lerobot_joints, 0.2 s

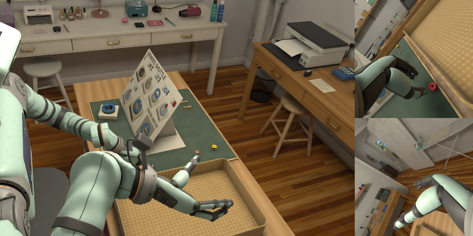R joints 4 101 39 135 -146 96 -39, 413 -355 525, 93 34 -13, 27 -88 -38, 81, tips 13 -10 103, 18 89 104, 3 90 105. L joints 26 34 -44 128 48 -119 101, 389 124 75, 2 1 -100, -100 -3 -2, 32, tips 13 -17 105, 18 -62 106, 3 -62 105. Torso joints 331. Base. Camera 179 -686 979, 33 71 -62, 93 -36 8
{"right_j1.pos": 4.5, "right_j2.pos": 101.1, "right_j3.pos": 39.1, "right_j4.pos": 134.7, "right_j5.pos": -146.4, "right_j6.pos": 96.4, "right_j7.pos": -39.2, "right_grip.pos": 100, "right_thumb_x.pos": 12.6, "right_thumb_y.pos": -10.3, "right_thumb_z.pos": 103.3, "right_index_x.pos": 17.8, "right_index_y.pos": 89.0, "right_index_z.pos": 104.3, "right_middle_x.pos": 3.4, "right_middle_y.pos": 89.6, "right_middle_z.pos": 105.3, "left_j1.pos": 25.5, "left_j2.pos": 33.7, "left_j3.pos": -44.1, "left_j4.pos": 128.0, "left_j5.pos": 48.1, "left_j6.pos": -118.7, "left_j7.pos": 100.6, "left_grip.pos": 40, "left_thumb_x.pos": 12.8, "left_thumb_y.pos": -17.1, "left_thumb_z.pos": 104.7, "left_index_x.pos": 17.8, "left_index_y.pos": -61.9, "left_index_z.pos": 105.7, "left_middle_x.pos": 3.3, "left_middle_y.pos": -61.9, "left_middle_z.pos": 105.2, "t1.pos": 330.9, "forward.pos": 0.0, "left.pos": 0.0, "turn_left.pos": 0.0}

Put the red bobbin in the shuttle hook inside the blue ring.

{"right_j1.pos": 4.5, "right_j2.pos": 101.1, "right_j3.pos": 39.1, "right_j4.pos": 134.7, "right_j5.pos": -146.4, "right_j6.pos": 96.4, "right_j7.pos": -39.2, "right_grip.pos": 100, "right_thumb_x.pos": 12.6, "right_thumb_y.pos": -10.3, "right_thumb_z.pos": 103.3, "right_index_x.pos": 17.8, "right_index_y.pos": 89.0, "right_index_z.pos": 104.3, "right_middle_x.pos": 3.4, "right_middle_y.pos": 89.6, "right_middle_z.pos": 105.3, "left_j1.pos": 25.1, "left_j2.pos": 33.1, "left_j3.pos": -45.1, "left_j4.pos": 126.7, "left_j5.pos": 47.4, "left_j6.pos": -117.4, "left_j7.pos": 100.3, "left_grip.pos": 40, "left_thumb_x.pos": 13.0, "left_thumb_y.pos": -17.3, "left_thumb_z.pos": 104.9, "left_index_x.pos": 17.8, "left_index_y.pos": -61.9, "left_index_z.pos": 105.8, "left_middle_x.pos": 3.2, "left_middle_y.pos": -62.5, "left_middle_z.pos": 104.9, "t1.pos": 330.8, "forward.pos": 0.0, "left.pos": -0.1, "turn_left.pos": 0.0}
